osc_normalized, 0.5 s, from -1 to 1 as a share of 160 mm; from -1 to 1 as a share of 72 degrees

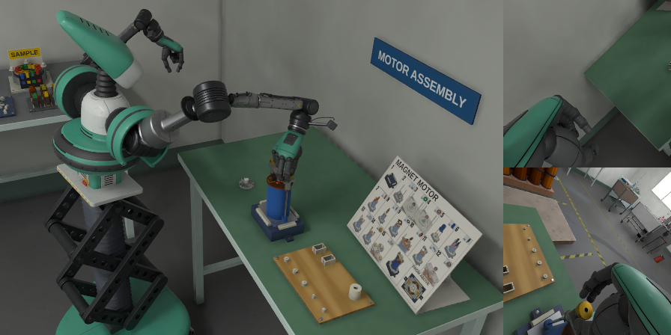R 372 -530 236, -2 0 -100, -95 -31 2, 28, tips 13 22 124, 23 64 124, 6 66 124, -10 43 56, -22 41 51. L 411 183 338, -1 0 -100, -91 42 1, 8, tips 15 -31 124, 15 -63 126, 7 -44 74, -10 -40 66, -22 -39 59. Base. Camera -630 -1512 1161, 55 64 -54, 77 -64 3

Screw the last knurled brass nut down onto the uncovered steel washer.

[0.013, 0.017, -0.004, 0.017, -0.001, 0.795, 0.43, -0.005, -0.001, 0.000, 0.000, 0.008, 0.000, 0.000, 0.000, 0.000, 0.000, 0.000, 0.000, 0.000, 0.000, 0.000, 0.000, 0.000, 0.000, 0.000, 0.000, 0.000, 0.85, 0.000, 0.000, 0.000, 0.000, 0.000, 0.000, 0.000, 0.000, 0.000, 0.000, 0.000, 0.000, 0.000, 0.000, 0.000, 0.000, 0.000, 0.000]
